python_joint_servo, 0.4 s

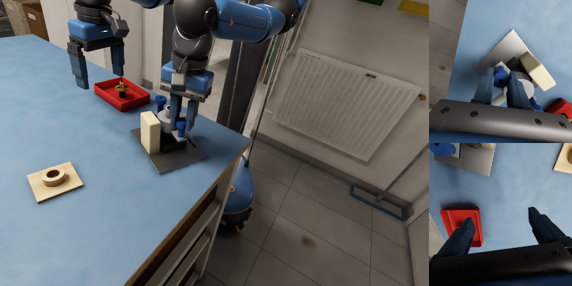R joints -7 32 73 0 -106 99, 617 -153 147, 0 0 -100, 100 -5 0, 94. L joints -15 33 65 0 -98 -157, 611 71 113, 0 0 -100, 13 -99 0, 26. Torso joints 804. Base. Camera 1021 282 418, -76 -23 -61, -41 89 17
right.servo_j([-0.117, 0.561, 1.281, -0.002, -1.843, 1.736])
right.gripper.move(0.094)
left.servo_j([-0.265, 0.581, 1.140, 0.000, -1.718, -2.744])
left.gripper.move(0.026)
torso.move(0.804)
base.move(0.000, 0.000, 0.000)

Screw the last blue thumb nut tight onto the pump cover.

left.servo_j([-0.265, 0.583, 1.135, 0.000, -1.715, -2.477])
left.gripper.move(0.041)
